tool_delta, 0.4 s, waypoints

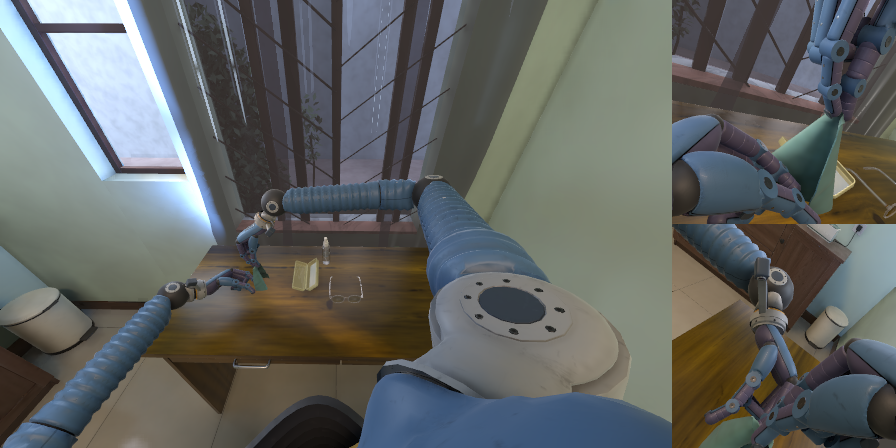R -281 571 552, 4 98 -20, -100 3 -4, 0, tips 17 33 144, 15 47 143, 7 37 67, -9 35 58. L -299 661 519, 93 36 -9, -9 0 -100, 6, tips 17 -26 144, 15 -60 142, 6 -35 81, -9 -32 71. Camera 768, 0 59 81, 100 0 0

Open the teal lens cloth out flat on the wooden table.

R500500500500500500501t500519498i503483492m501500500r500500500 L500500500500500500502t499503500i500501499m501500499r500500500
